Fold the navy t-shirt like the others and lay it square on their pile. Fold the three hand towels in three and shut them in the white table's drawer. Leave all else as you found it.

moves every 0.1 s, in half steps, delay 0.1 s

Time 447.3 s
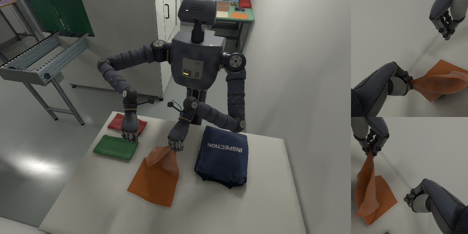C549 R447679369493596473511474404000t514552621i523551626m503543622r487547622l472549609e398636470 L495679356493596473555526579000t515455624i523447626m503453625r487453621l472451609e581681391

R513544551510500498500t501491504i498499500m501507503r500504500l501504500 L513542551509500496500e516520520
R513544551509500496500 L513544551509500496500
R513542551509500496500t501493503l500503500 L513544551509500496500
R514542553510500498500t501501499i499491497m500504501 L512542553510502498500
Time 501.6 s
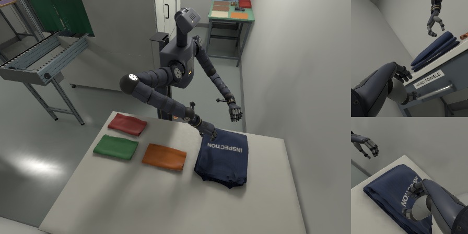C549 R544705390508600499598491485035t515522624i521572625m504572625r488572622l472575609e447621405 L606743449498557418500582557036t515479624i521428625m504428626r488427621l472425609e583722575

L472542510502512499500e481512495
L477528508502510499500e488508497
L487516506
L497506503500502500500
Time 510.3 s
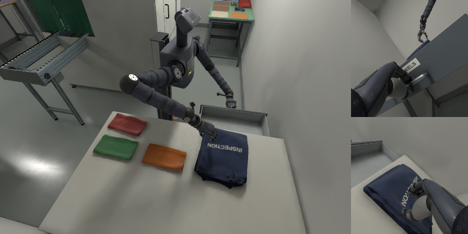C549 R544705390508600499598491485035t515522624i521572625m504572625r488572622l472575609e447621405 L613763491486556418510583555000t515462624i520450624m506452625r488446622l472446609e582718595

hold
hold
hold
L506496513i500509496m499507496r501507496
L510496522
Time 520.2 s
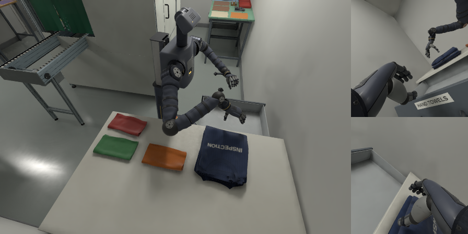C549 R592705421512599498598487484085t515497624i521596625m504596625r488597622l473595607e491681388 L620726528511549414494587549036t515478625i521428626m504428625r487427622l473425609e570691635

R527500517 L492478486496492500500
hold
hold
hold
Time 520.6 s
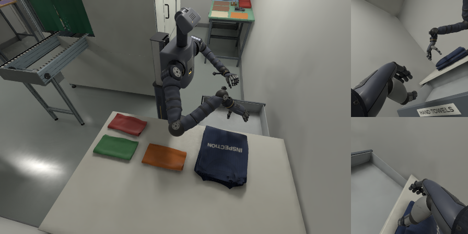C549 R597705423513599498598487484085t515497624i521596625m504596625r488597622l473595607e500685390 L619723526516547413491588546036t515478625i521428626m504428625r487427622l473425609e566692636

hold
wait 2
R502500499
hold
R500500500
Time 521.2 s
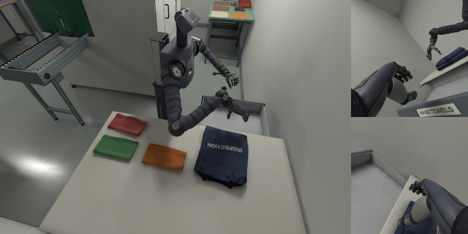C549 R597705423513599498598487484085t515497624i521596625m504596625r488597622l473595607e499685390 L619723526516547413491588546036t515478625i521428626m504428625r487427622l473425609e566693636

hold
hold
R500492500e497484497 L500492500e498490501
R500476500e497470497 L500476500e498476501
R499460498e497458499 L500460500e498462501
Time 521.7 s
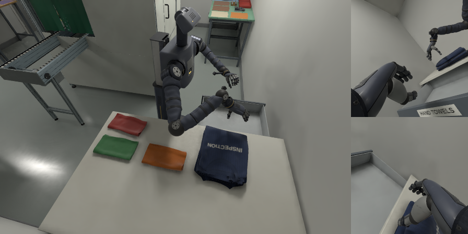C549 R597704423513599498598487484085t515497624i521596625m504596625r488597622l473595607e499684389 L619721526516547413491588546036t515478625i521428626m504428625r487427622l473425609e566692636

R500450500e499454498 L498450501e501452502
R500444500e502452499 L498444501e502448504
R500448500e502454499 L500448500e501450502
R500454500e498456501 L502454499e500454500
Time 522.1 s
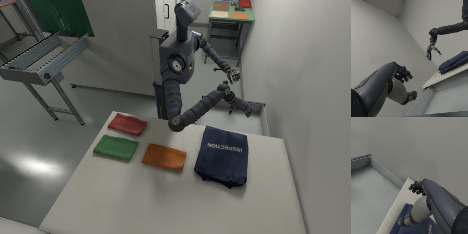C549 R597693423513599498598486484085t515497624i521596625m504596625r488597622l473595607e500674389 L619710526516547413491588546036t515478625i521428626m504428625r487427622l473425609e566682636

R500456500e497454499 L502456499e500456500
R498456501e497456499 L500456500e500456500
R498458501e497456499 L498458501e498456501
R500468500e496460500 L498466501e497462497
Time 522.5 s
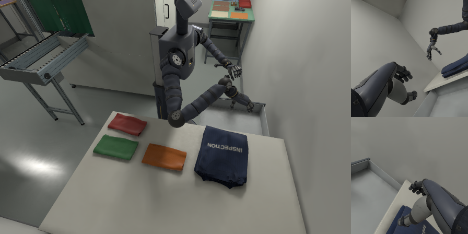C549 R597683423513599498598487484085t515497624i521596625m504596625r488597622l473595607e500665389 L619701526516547413491588546036t515478625i521428626m504428625r487427622l473425609e567673636

R500482500e496474502 L500482500e498478496
R500496500
hold
hold
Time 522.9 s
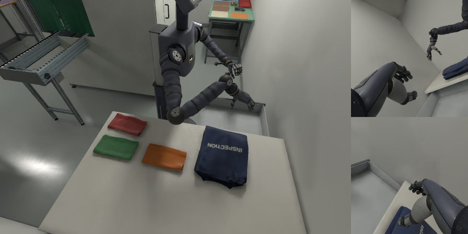C549 R596680423513599498598487484085t515497624i521596625m504596625r488597622l473595607e499659389 L619698526516547413491588546036t515478625i521428626m504428625r487427622l473425609e566667635

hold
hold
L499500498500498500500
L504502494501496502500
L510502489502494504500
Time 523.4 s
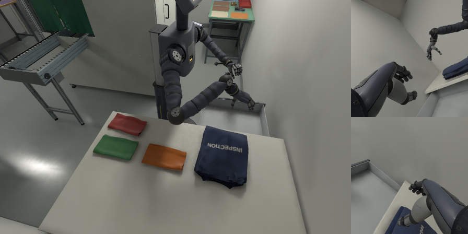C549 R597680423513599498598487484085t515497624i521596625m504596625r488597622l473595607e499659389 L619698526516547413491588546036t515478625i521428626m504428625r487427622l473425609e566668635

L518504481502492505500
L523506472504490509500
L529508466506486513500
L532510459506484515500
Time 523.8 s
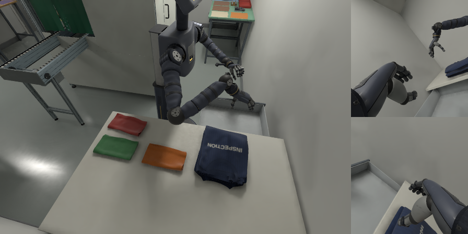C549 R597680423513599498598487484085t515497624i521596625m504596625r488597622l473595607e499659389 L623699522519549415484587547036t515478625i521428626m504428625r487427622l473425609e567671633

L535510452507482516500
L537508444508482518500
L533508437512482521500
L529508432512482523500
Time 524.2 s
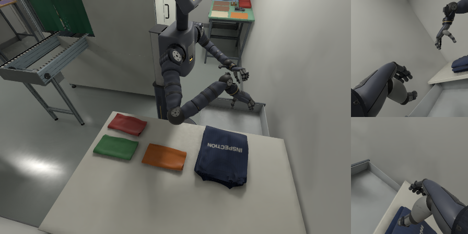C549 R597680423513599498598487484085t515497624i521596625m504596625r488597622l473595607e499659389 L630702512522556420468581549036t515478625i521428626m504428625r487427622l473425609e571677626

L525504428513482525500
L517502425516482526500
L509498422518484525500
L500494421519488524500
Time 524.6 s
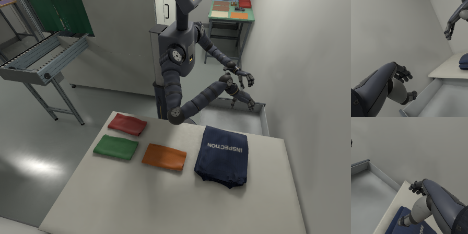C549 R597680423513599498598487484085t515497624i521596625m504596625r488597622l473595607e499659389 L635703497521568429448569551036t515478625i521428626m504428625r487427622l473425609e579683615

L493490424521490523500
L486488428522492521500
L477484434525492517500e547502423
L472480442526494515500e549492424
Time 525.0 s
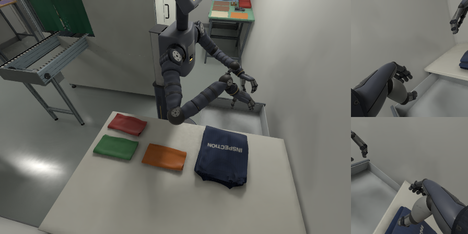C549 R597680423513599498598487484085t515497624i521596625m504596625r488597622l473595607e499659389 L634702481513580442434551555036t515478625i521428626m504428625r487427622l473425609e589685600

L467476451528494514500e548482426
L464476459528494509500e546476427
L465476470528494505500e542472431
L467476480529496502500e537472436
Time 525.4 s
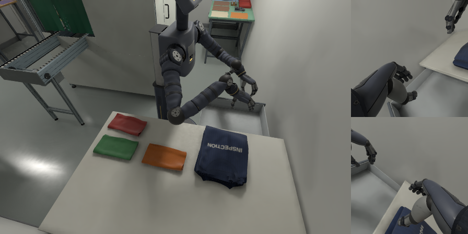C549 R597680423513599498598487484085t515497624i521596625m504596625r488597622l473595607e499659389 L627698471507591459427532560036t515478625i521428626m504428625r487427622l473425609e599682584

L469474485527496501500e532470440
L472476491525496498500e529470446
L476478495523496497500e524470455
L480480500518496496500e520472461
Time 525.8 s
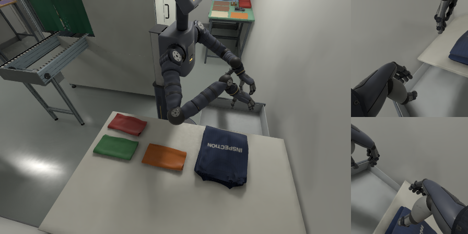C549 R597680423513599498598487484085t515497624i521596625m504596625r488597622l473595607e499659389 L620693468508597478425520563036t515478625i521428626m504428625r487427622l473425609e606677572

L486484502514496498500e515478469
L490488502512496497500e509484476
L494492501508498499500e506488484
L496496502
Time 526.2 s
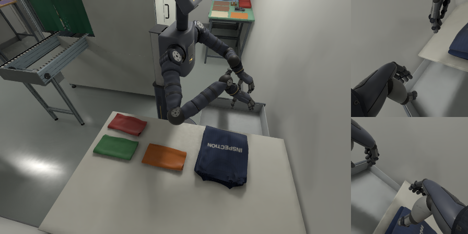C549 R597680423513599498598487484085t515497624i521596625m504596625r488597622l473595607e499659389 L617690469511599490423515562036t515478625i521428626m504428625r487427622l473425609e609672565

hold
L500498500
hold
hold
B499500498
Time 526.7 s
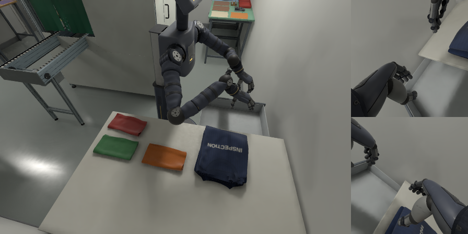C549 R597680423513599498598487484085t515497624i521596625m504596625r488597622l473595607e499659389 L617690469511599491423514562036t515478625i521428626m504428625r487427622l473425609e610671564

B498500493
B496500486
B494500478
B492500470
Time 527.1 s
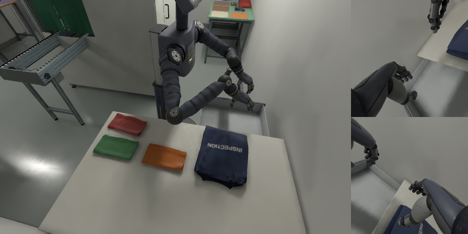C549 R594680422513599497598487482085t515497624i521596625m504596625r488597622l473595607e496659390 L615690467510599491424514564036t515478625i521428626m504428625r487427622l473425609e609671562

B489500463
R497498499 L497500499 B487501456
B485501450
L497498499 B484501444
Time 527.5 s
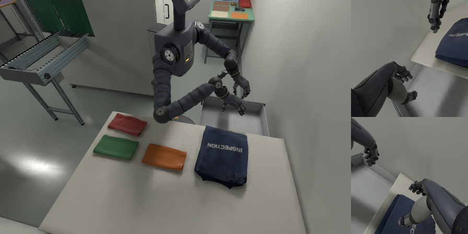C549 R579680414513599496595487472085t515497624i521596625m504596625r488597622l473595607e478659393 L605690457509599490431514571036t515478625i521428626m504428625r487427622l473425609e609671553

R497500499 B482501439
B481501434
B479501429
L497498500 B478502425
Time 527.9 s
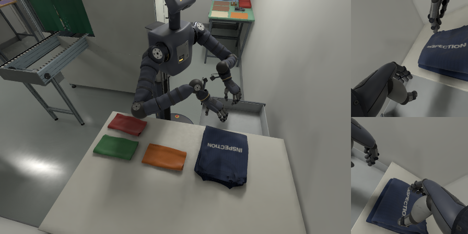C549 R551680406512599494589487456085t515497624i521596625m504596625r488597622l473595607e448659403 L584690443507599489445514582036t515478625i521428626m504428625r487427622l473425609e606671536

B477502421
B477502419
R499500502 B476502418
B475502416
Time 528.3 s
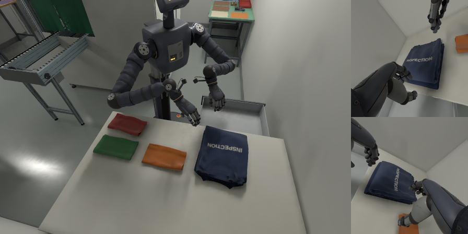C549 R514680402510599491576487436085t515497624i521596625m504596625r488597622l473595607e413659423 L555689431505599487466514593036t515478625i521428626m504428625r487427622l473425609e597671516

B475502415
B475502414
B475502415
B476502417
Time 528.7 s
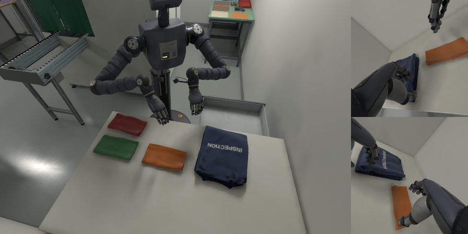C549 R474680408508599489558487419085t515497624i521596625m504596625r488597622l473595607e381659454 L521689426501599486490514599036t515478625i521428626m504428625r487427622l473425609e583671498

B477502419
L502500500 B477502421
B478502425
B479502429
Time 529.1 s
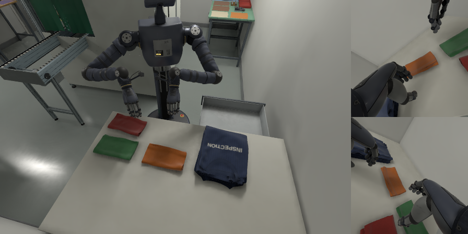C549 R438680423505599488536487408085t515497624i521596625m504596625r488597622l473595607e359659490 L487689429498599486514514598036t515478625i521428626m504428625r487427622l473425609e565671484

B480502433
B482502438
B484501444
R504500498 B485501451
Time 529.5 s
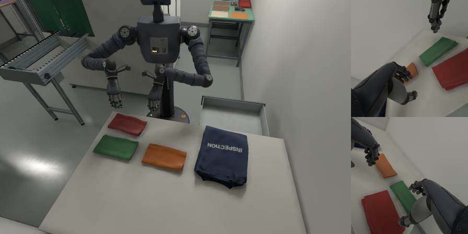C549 R411680442502599487517486402085t515497624i521596625m504596625r488597622l473595607e348659524 L461689438495599487534514593036t515478625i521428626m504428625r487427622l473425609e548671476

B487501456
L504500499 B489501462
B492501469
B494501477
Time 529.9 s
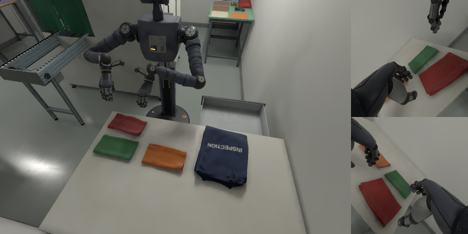C549 R397680457501599487504487401085t515497624i521596625m504596625r488597622l473595607e344659546 L445689447494599488546514588036t515478625i521428626m504428625r487427622l473425609e537671472

R501500498 B496501484
R503500497 L503502497 B497501491
hold
hold
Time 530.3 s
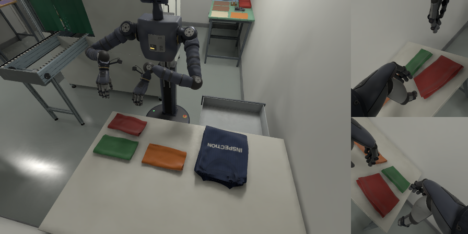C549 R392680463500599487499487401085t515497624i521596625m504596625r488597622l473595607e344659555 L440690450493599488550514585036t515478625i521428626m504428625r487427622l473425609e533671472

hold
hold
hold
hold
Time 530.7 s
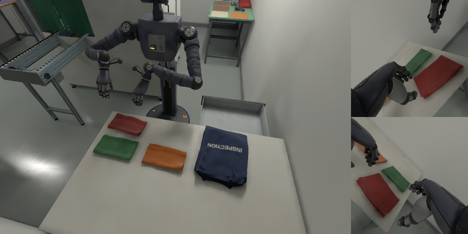C549 R392680463500599487499487401085t515497624i521596625m504596625r488597622l473595607e344659555 L440690450493599488550514585036t515478625i521428626m504428625r487427622l473425609e533671472

hold
R503534495504500501500 L498526492504500499500t500504500i500496500m500496500r500496500l500496500 B500500500
R504568491508500500500 L496552485507500496500t500512500i500487500m500488500r500488500l500488500
R505584486510498499500 L497562480509500494500t500520500i500480500m500480500r500481500l500483499
R505580486510498499500 L497558482509500495500t500520500i500480500m500481500r500483500l500485498
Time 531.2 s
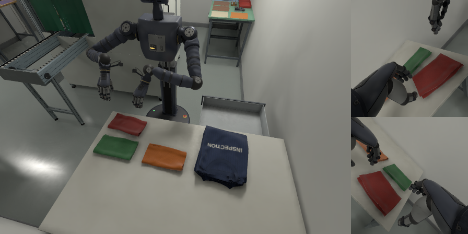C549 R392687463500599490499490401085t515497624i521596625m504596625r488597622l473595607e345662554 L440695449494599491550511586045t515483625i521423626m504423625r487422622l473420609e533673473

R504574491508500500500 L496554485509498495500m500487500r500488500
R504568493508500500500 L496552486507498496500l500495498
R504564491511498501500 L496550486507500496500
R504562491511498501500 L496548486509500495500
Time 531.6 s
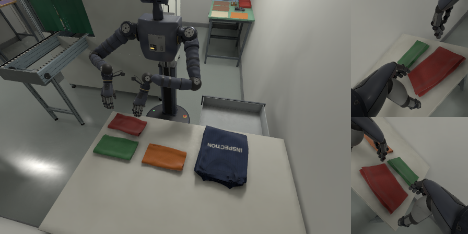C549 R393703461500600497500497400085t515497624i521596625m504596625r488597622l473595607e348668553 L439707445498600497550503587084t515503625i521403626m504403626r487404622l473404607e532676475

R504556491508500500500 L499544488509498495500e490502501
R502552493508500500500 L499542490507498496500
R503546495508500500500 L498538492507500496500
R501544498511500501500 L496536495509500494500
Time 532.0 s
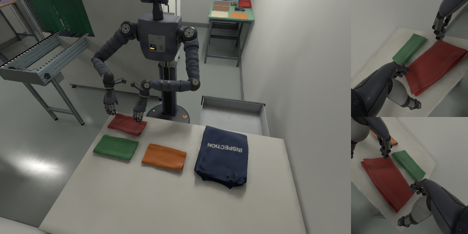C549 R394715459500600504500504400085t515497624i521596625m504596625r488597622l473595607e352672550 L439717443502600504549496587085t515503625i521403626m504403626r487403622l473402606e530677475

R501538496511498501500 L498532494509500494500
R501534496508498500500 L499530496507500496500
R501530498 L499528498
R501526502502500499500 L502526499
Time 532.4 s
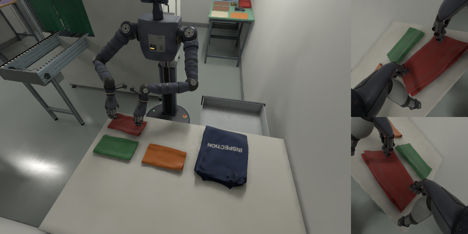C549 R394724458500599511501511401085t515497624i521596625m504596625r488597622l473595607e354674548 L438724442506599510549489586085t515503625i521403626m504403626r487403622l473402606e527678476

R501522502 L501522502500500500500
R500520500 L500520500
R500518500 L500518500
R500514500 L500516500
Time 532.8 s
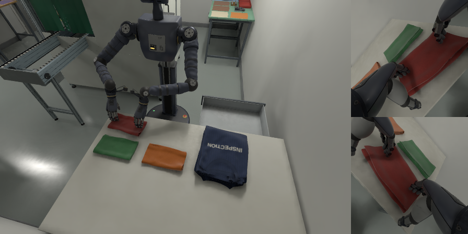C549 R394729458500599512501512401085t515497624i521596625m504596625r488597622l473595607e356676548 L438729442506599511549488586085t515503625i521403626m504403626r487403622l473402606e526680477

L500510500
hold
Ri500501500m500501500
Lm501500500r500499499
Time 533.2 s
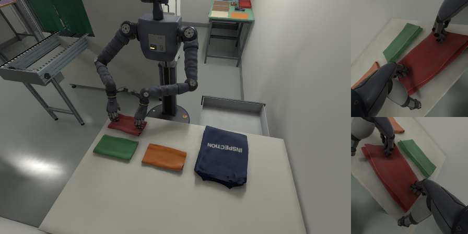C549 R394730458500599512501512401085t515497624i521596625m504596625r488597622l473595607e356677548 L438731442505599510549489586085t515503625i521403626m504403625r487403622l473402606e526680478

L502504501i500500499
R503502503500500500500 L507504511
R506504509498500501500m499501500 L510504522500500500500
R508504512 L514504527498500501500
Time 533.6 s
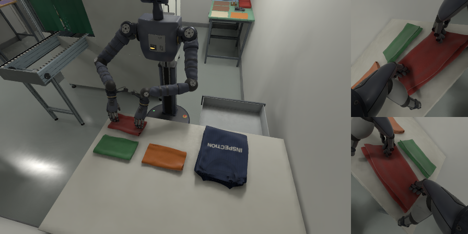C549 R394731459500599511501511401085t515497624i521597625m504597625r488597622l473595607e356677549 L438731443505599510549489586085t515503625i521403625m504403625r487402621l473402606e527681478

R508502514498500501500 L514504527498500501500m500501500
R509504516498500499500e493496512 L511504526498500501500e518504505
R509504516498500499500 L511506524e518504504
R504504515498500501500m501499501 L511506524498500501500m500502500e516506506
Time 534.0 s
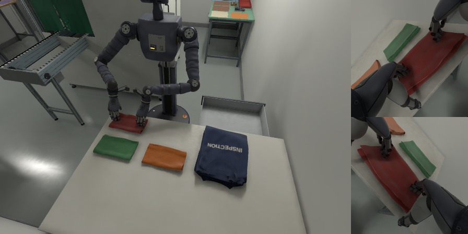C549 R396731461500600509501509400086t515497624i521598625m503598625r488598622l473595607e355677551 L441731448504600507549492587086t515503625i521402625m504402625r487402621l473402606e531682480

R505506517498500499500i500499501 L509506525497500503500i500502501
R505508519489500499500 L509508525491500505500
R504510524481500499500 L509510526484500509500r500500501
R505512528477500500500i500498500m500498500 L508514529480500512500
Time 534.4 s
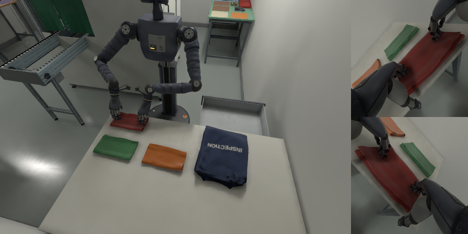C549 R397731464500600504501504400086t515497624i521598626m504598626r488598622l473596607e354677555 L442732452502600502549497587085t515503625i521403625m504403625r487402621l473402606e535684482

R505514528475500501500 L507514527480500512500m500502501
R506516523475500501500 L508516523480500512500
R504516522477500498500m500498500 L507516519478500512500
R503516518477500498500 L507516517478500512500
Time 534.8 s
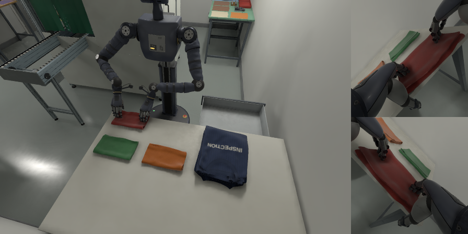C549 R398734468500599485501485401085t515497624i521596626m504597626r488598622l473596607e354679567 L443734457493599487549515586085t515503625i521403625m504403625r487402622l473402606e540689488

R504514515477500500500i501499500 L505516517480500512500
R504514515477500500500 L504516515480500512500
R504514514477500500500 L504516514480500512500i500502501e515514525
R503514512477500500500m500498500 L504516514480500512500e513512524
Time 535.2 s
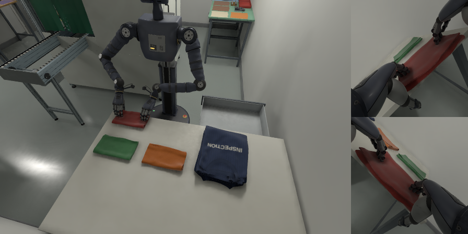C549 R399736471500595468501468405085t515497624i521597625m504597625r488598622l473596607e357683577 L444736459484595472547532582085t515503625i521403625m504403626r487402622l473402606e545693494

R503514512477500498500i500499500 L503516512480500512500
R503514510477500498500 L503516512480500512500i500503500
R502514508475500501500 L503514510480500512500
R502514506475502501500 L502514508480500512500
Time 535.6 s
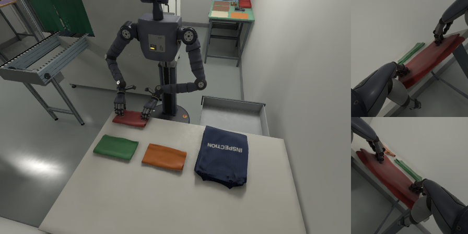C549 R399738473501588452501452412085t515497624i521597625m504597625r488598622l473596607e365689588 L444738461476588458543548576085t515503625i521403626m504403626r487402622l473402606e547696500

R502514506477502500500 L502516506480500512500
R501512504477500500500 L502514506480500512500m501502499
R501512504477500500500 L502514506480500512500
R502514506477500500500 L502514506480500512500
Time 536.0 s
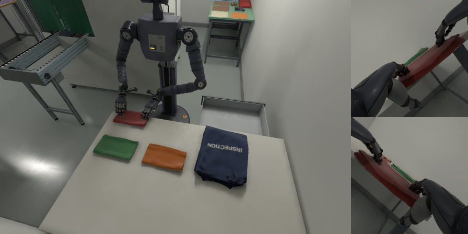C549 R400740473501578438501438422085t515497624i521597625m504597625r488598622l473596607e384698598 L444740462469578445538563568085t515503625i521403625m504403625r487402622l473402606e548699505

R502516506477500500500i499500500e671536495 L501514504480500512500m500502500e490506509
R502516506477502500500e649524476 L501514504480500512500e487506506
R501516504479502499500 L499514502482500511500r500501499
R499510502485502500500i500499500 L499510502489500507500m500502501
